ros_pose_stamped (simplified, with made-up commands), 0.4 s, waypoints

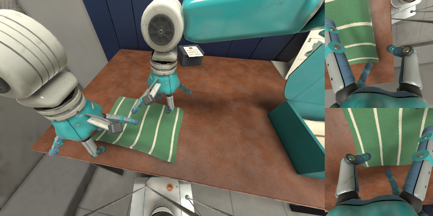R 382 -3 80, 0 0 -100, 91 41 0, 50, tips 0 -32 123, 96 0 109, 0 32 123, -96 0 108. L 264 162 81, -1 1 -100, -91 -42 1, 50, tips 0 32 123, 96 0 108, 0 -32 123, -97 0 108. Base. Head 0 52. Camera 151 0 352, 61 0 -79, 0 -100 0
right_pose: {position: {x: 0.3824, y: -0.0026, z: 0.0802}, orientation: {x: 0.542, y: 0.841, z: 0.001, w: 0.002}}
right_gripper: {position: 0.0503}
right_thumb: {thumb_x: 0.0000, thumb_y: -0.0319, thumb_z: 0.1232}
right_index: {index_x: 0.0961, index_y: 0.0000, index_z: 0.1086}
right_middle: {middle_x: 0.0000, middle_y: 0.0318, middle_z: 0.1230}
right_ring: {ring_x: -0.0962, ring_y: 0.0000, ring_z: 0.1084}
left_pose: {position: {x: 0.2638, y: 0.1617, z: 0.0813}, orientation: {x: -0.842, y: 0.539, z: 0.007, w: 0.000}}
left_gripper: {position: 0.0503}
left_thumb: {thumb_x: 0.0000, thumb_y: 0.0318, thumb_z: 0.1230}
left_index: {index_x: 0.0962, index_y: 0.0000, index_z: 0.1085}
left_middle: {middle_x: 0.0000, middle_y: -0.0318, middle_z: 0.1229}
left_ring: {ring_x: -0.0966, ring_y: 0.0000, ring_z: 0.1082}
base: {forward: 0.0000, left: 0.0000, turn_left: 0.000}
head: {pan: 0.001, tilt: 0.908}

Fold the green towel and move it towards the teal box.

right_pose: {position: {x: 0.4197, y: 0.0305, z: 0.0745}, orientation: {x: 0.324, y: 0.946, z: 0.002, w: 0.002}}
right_gripper: {position: 0.0513}
right_thumb: {thumb_x: 0.0000, thumb_y: -0.0329, thumb_z: 0.1232}
right_index: {index_x: 0.0967, index_y: 0.0000, index_z: 0.1087}
right_middle: {middle_x: 0.0000, middle_y: 0.0318, middle_z: 0.1229}
right_ring: {ring_x: -0.0958, ring_y: 0.0000, ring_z: 0.1089}
left_pose: {position: {x: 0.2708, y: 0.1141, z: 0.0747}, orientation: {x: -0.948, y: 0.320, z: 0.007, w: 0.002}}
left_gripper: {position: 0.0511}
left_thumb: {thumb_x: 0.0000, thumb_y: 0.0317, thumb_z: 0.1229}
left_index: {index_x: 0.0959, index_y: 0.0000, index_z: 0.1089}
left_middle: {middle_x: 0.0000, middle_y: -0.0320, middle_z: 0.1229}
left_ring: {ring_x: -0.0967, ring_y: 0.0000, ring_z: 0.1085}
